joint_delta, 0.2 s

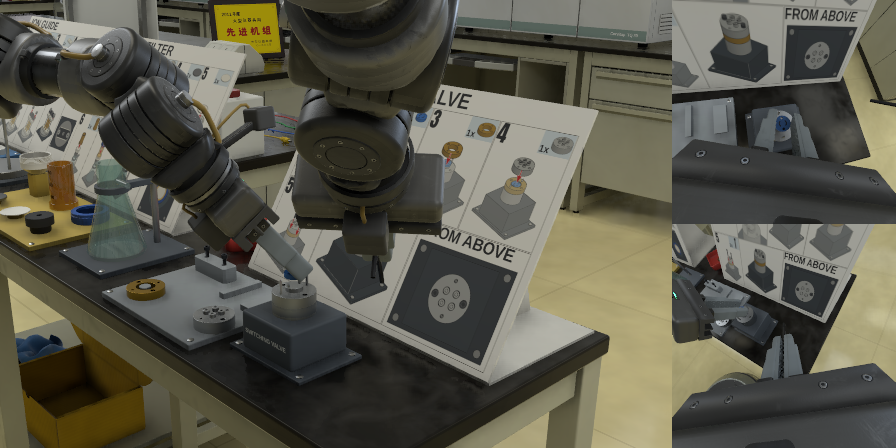R joints 81 52 -107 105 -22 -11 -96, 588 -214 177, 47 53 -71, 76 -65 0, 3. L joints 52 4 -74 83 -42 -70 -72, 597 -52 107, 66 -12 -74, -19 -98 0, 21. Torso joints 835. Base. Camera 194 -764 423, 51 80 -32, 84 -54 0

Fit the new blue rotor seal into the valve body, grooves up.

R500500500499500501500497 L502502490497510507500489 B500500500
